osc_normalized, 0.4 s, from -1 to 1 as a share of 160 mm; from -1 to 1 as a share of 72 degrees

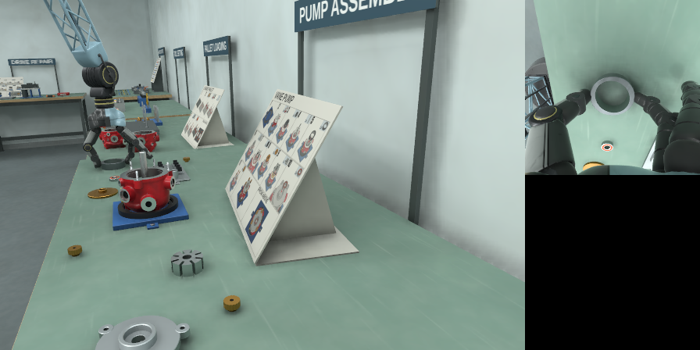R 514 309 28, 0 1 -100, 100 -3 0, 71, tips 0 -48 176, 30 116 164, 0 46 178, -30 117 163. Base. Camera 437 -1063 338, 40 87 -28, 90 -42 -2

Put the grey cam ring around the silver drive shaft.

[-0.002, -0.005, 0.106, 0.000, 0.000, 0.000, 0.27, 0.000, 0.000, 0.000, 0.000, -0.057, 0.036, 0.000, 0.000, 0.000, 0.000, -0.055, 0.037, 0.000, 0.000, 0.000]
